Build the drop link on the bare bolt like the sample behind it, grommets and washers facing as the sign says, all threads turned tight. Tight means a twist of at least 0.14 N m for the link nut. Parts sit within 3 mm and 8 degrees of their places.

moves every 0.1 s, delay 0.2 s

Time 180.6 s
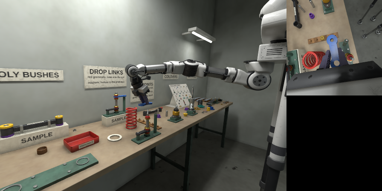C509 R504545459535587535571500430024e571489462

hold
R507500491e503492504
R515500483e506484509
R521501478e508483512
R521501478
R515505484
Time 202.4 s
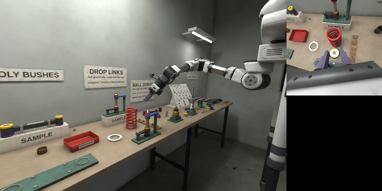C509 R504541464440577523536500593033e607479511

R494512472499494500500
R498511486
R499508496
R500504498
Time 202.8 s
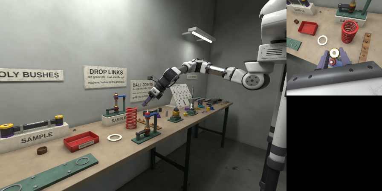C509 R501546449438577517526500597033e598482504

hold
R500500500
hold
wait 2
R507500493
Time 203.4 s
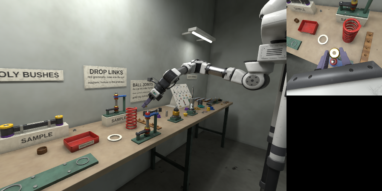C509 R501547448438577516526501597033e597483504

R512501487
R512502487
R508503491
R504505496
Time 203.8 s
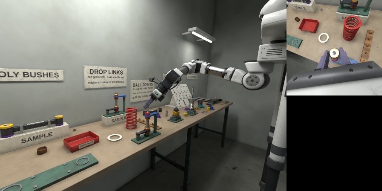C509 R504547445438577516526501597033e597483504

R502506499
R501507500
R500508500
R500512500
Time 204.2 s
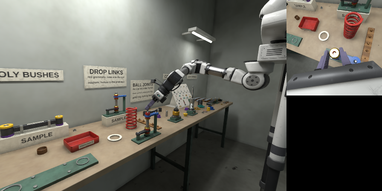C509 R506550443438577516526501597033e596484504

R500515500
R500515500
R500512500
R500506500
